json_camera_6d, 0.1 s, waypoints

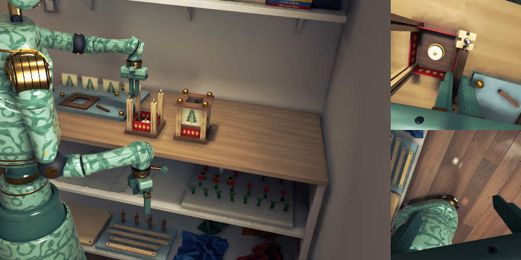R -200 261 1415, -6 88 47, 46 44 -77, 110. L -274 -164 1718, -7 90 42, -98 -14 15, 11. Base. Camera 1625, 6 -88 -47
{"right": {"position": [-0.200, 0.261, 1.415], "rotation": [0.887, -0.166, 0.430, 0.457, 0.441, -0.772], "gripper": 0.110}, "left": {"position": [-0.274, -0.164, 1.718], "rotation": [-0.198, 0.402, -0.894, -0.978, -0.144, 0.152], "gripper": 0.011}, "base": [0.000, 0.000, 0.000]}

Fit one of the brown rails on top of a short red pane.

{"right": {"position": [-0.200, 0.261, 1.414], "rotation": [0.887, -0.167, 0.430, 0.457, 0.441, -0.772], "gripper": 0.110}, "left": {"position": [-0.275, -0.140, 1.731], "rotation": [-0.183, 0.394, -0.900, -0.981, -0.132, 0.142], "gripper": 0.000}, "base": [-0.001, 0.000, 0.000]}
